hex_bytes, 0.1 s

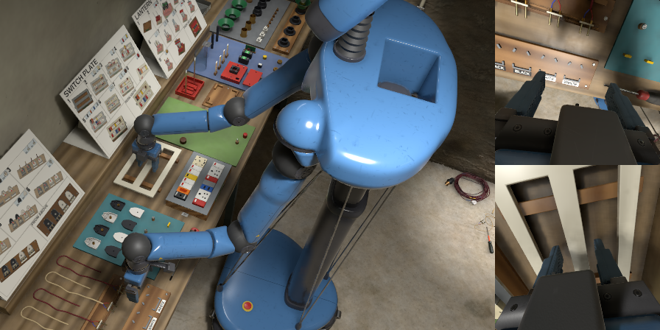R -205 1478 1109, 0 100 1, -94 0 35, 50. L -158 1382 599, 0 100 0, 28 0 96, 94. Base. Camera 1508, 9 79 61, 99 -11 0

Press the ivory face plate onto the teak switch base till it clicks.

802805806800800800D4B800800800800800800000800800800
